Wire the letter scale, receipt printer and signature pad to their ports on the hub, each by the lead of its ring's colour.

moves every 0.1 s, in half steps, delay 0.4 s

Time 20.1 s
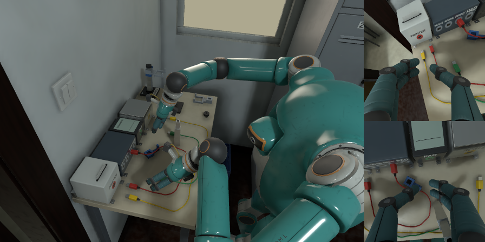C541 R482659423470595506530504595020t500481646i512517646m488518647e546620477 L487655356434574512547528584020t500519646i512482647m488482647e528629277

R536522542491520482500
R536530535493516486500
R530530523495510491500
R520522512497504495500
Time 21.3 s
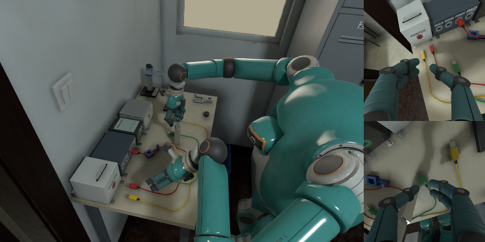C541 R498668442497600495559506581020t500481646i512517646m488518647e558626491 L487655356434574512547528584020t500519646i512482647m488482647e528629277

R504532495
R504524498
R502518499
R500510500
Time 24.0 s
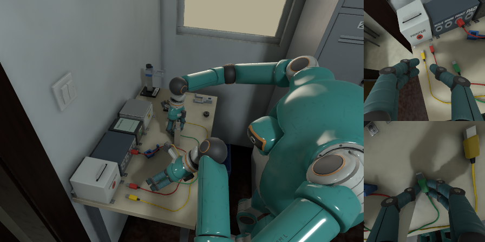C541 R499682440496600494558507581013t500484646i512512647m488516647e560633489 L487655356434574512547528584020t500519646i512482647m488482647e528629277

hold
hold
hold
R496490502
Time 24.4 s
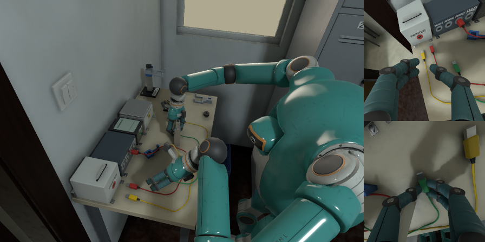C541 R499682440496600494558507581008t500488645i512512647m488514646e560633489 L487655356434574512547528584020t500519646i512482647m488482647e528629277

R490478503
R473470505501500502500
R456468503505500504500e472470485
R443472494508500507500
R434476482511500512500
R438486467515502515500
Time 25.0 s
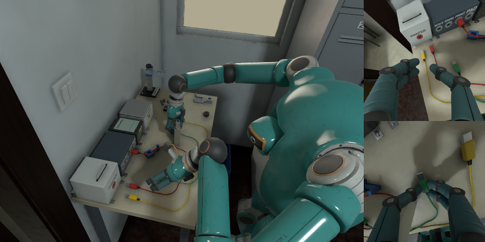C541 R498679440496600494558507581008t500488645i512512646m488514646e560632489 L487655356434574512547528584020t500519646i512482647m488482647e528629277

R447496455515502517500
R467506450513502516500t500525486i500480490m500479490
R483512450512502514500t500524487i500482491m500480491
R493514461511502512500e490524464
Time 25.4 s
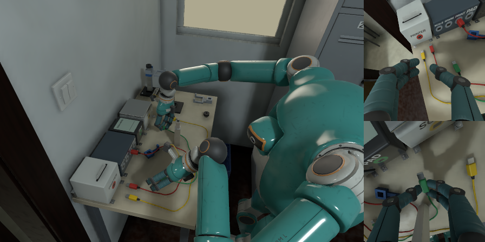C541 R485673438489599501558506582008t500488645i512512646m488514646e552626483 L487655356434574512547528584020t500519646i512482647m488482647e528629277

R498512470507500510500e499534469
R501508484e501524481
R500502496501500502500e501508493
Re499502498
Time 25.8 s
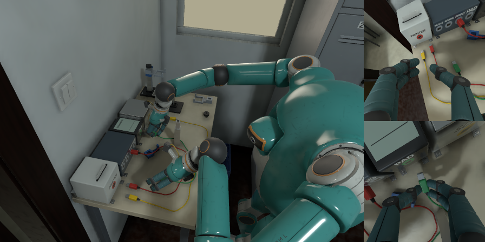C541 R478674428479597511558504581008t500488645i512512646m488514646e546626473 L487655356434574512547528584020t500519646i512482647m488482647e528629277

hold
R501498502499500498500
R496496505497494490500
R489496508495490482500
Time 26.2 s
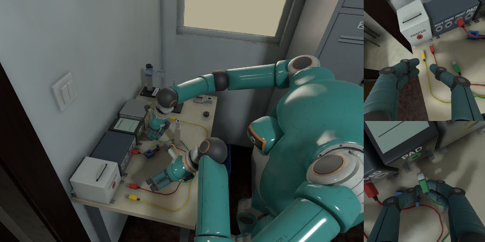C541 R478676425476596513558504581008t500488645i512512646m488514646e546631469 L487655356434574512547528584020t500519646i512482647m488482647e528629277

R485494510494486476500
R485494515492484472500
R486494512492486475500
R489494510494488480500
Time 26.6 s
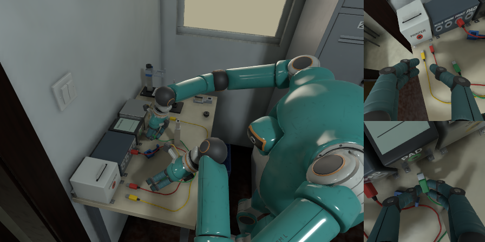C541 R478675426480597511556502583008t500488645i512512646m488514646e545630468 L487655356434574512547528584020t500519646i512482647m488482647e528629277

R489496506496492488500
R487498505
R488500502
R489500501
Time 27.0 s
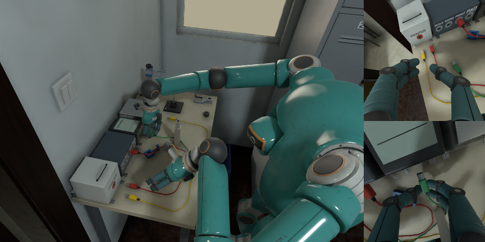C541 R475674428498600505547497588008t500488645i512512646m488514646e541624463 L487655356434574512547528584020t500519646i512482647m488482647e528629277

R490502503
R490500503
R490500503
R492500502
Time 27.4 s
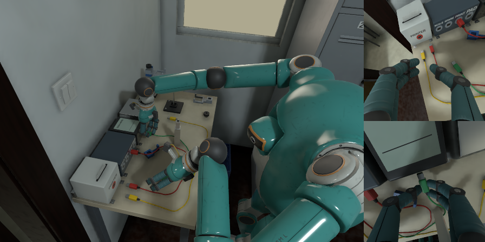C541 R472674429501600503544496590008t500488645i512512646m488514646e539621459 L487655356434574512547528584020t500519646i512482647m488482647e528629277

R491500500
R490500503t500526485i500479490m500478490
Rt500529482i500476488m500475488
Rt500532479i500474486m500473486
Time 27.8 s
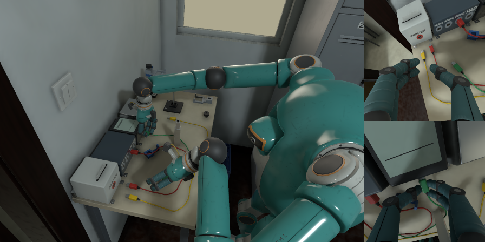C541 R470674429502600503544496589008t500488645i512512646m488514646e539620457 L487655356434574512547528584020t500519646i512482647m488482647e528629277

Rt500531480
hold
hold
R492498502
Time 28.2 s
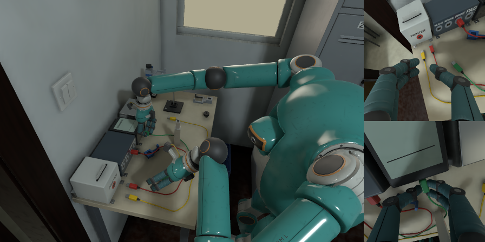C541 R470674429502600503544496590007t500489644i512512646m488514646e538620455 L487655356434574512547528584020t500519646i512482647m488482647e528629277

R488498504
R487500505
R487500505
R482498505
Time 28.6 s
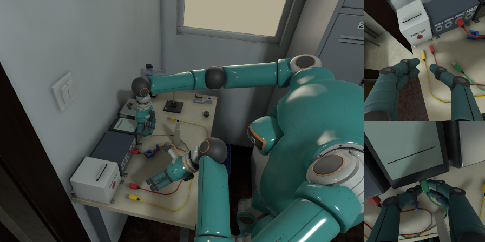C541 R469674429502600504544496590007t500489644i512512646m488514646e538620455 L487655356434574512547528584020t500519646i512482647m488482647e528629277

R480498506
hold
hold
hold
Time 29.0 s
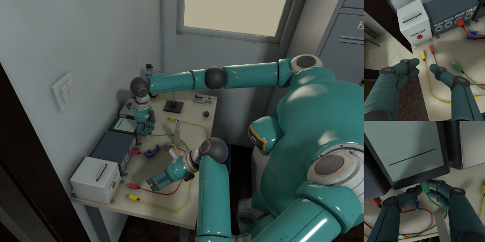C541 R469674429502600503544496590007t500489644i512512646m488514646e537619453 L487654356434574512547528584020t500519646i512482647m488482647e528629277

hold
R493500504
R496500502
R501500502
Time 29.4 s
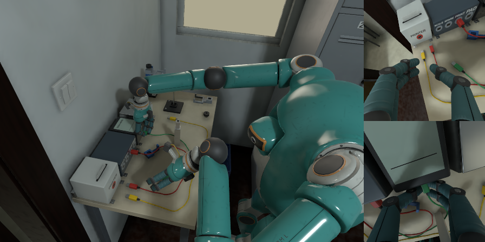C541 R468674430502600503544496590007t500489644i512512646m488514646e537618452 L487655356434574512547528584020t500519646i512482647m488482647e528629277

R503500501
R503500501
hold
hold
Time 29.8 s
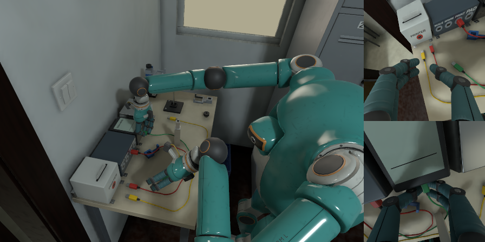C541 R468674430502600504544496590007t500489644i512512646m488514646e537618453 L487655356434574512547528584020t500519646i512482647m488482647e528629277

Rt500528483i500476488m500475488 L503502505500498500500
R501500502t500515492i500488494m500486494 L505504513500494500500
Rt500498500i500501499m500500499 L509510527499486498500e472506542
Rt500492501i500506500m500504500 L516516539499480498500e463500562
R500500500t500492501i500507500m500505500 L517520550500476500500e456498579
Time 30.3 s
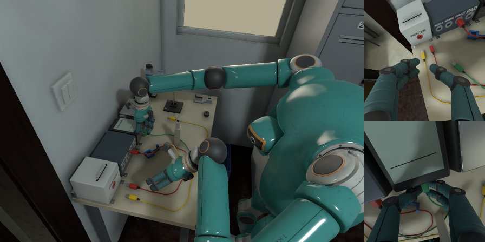C541 R468674430501600504544496590007t500489644i512512646m488514646e537619454 L487655356434574512547528584020t500519646i512482647m488482647e528629277

R500498500t500493501m500505501 L520522555500472500500e454494594
R504492498t500497501i500502501m500503501 L521526557500470500500e459492603
R510476497t500500501m500501500 L521522557500470500500e465482602
R518464495t500501500i500499500m500499500 L521524554500472500500e469464597
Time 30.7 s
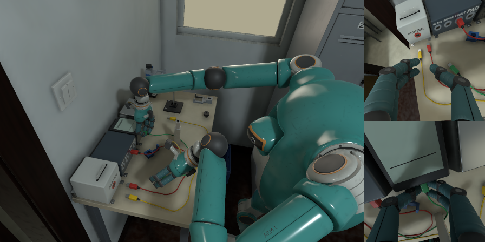C541 R468674430501600504544496589014t500484645i512515646m488516646e538619454 L489658362434575505537527589020t500519646i512482647m488482647e521630290

R525456496502500499500 L520522551499478503500e475456587
R530450502504498503500 L512516536499484503500e486466564
R538454512504494507500 L508512520500490500500e493482538
R538468525507486514500 L504504512e496492518
